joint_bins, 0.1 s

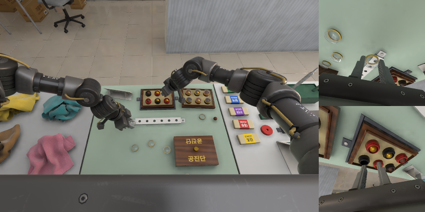R joints 64 14 -85 72 -51 -27 90, 621 -34 68, 34 29 -89, -67 74 -1, 27. L joints 78 33 -120 111 -37 -22 86, 433 143 57, 12 -33 -94, 94 33 0, 34. Torso joints 840. Base. Head 0 58. Camera 118 1 722, 53 0 -85, 0 -100 0

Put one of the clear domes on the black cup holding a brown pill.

126 141 128 143 127 128 126 76 129 122 133 115 125 133 136 74 128 128 128 128 128 128
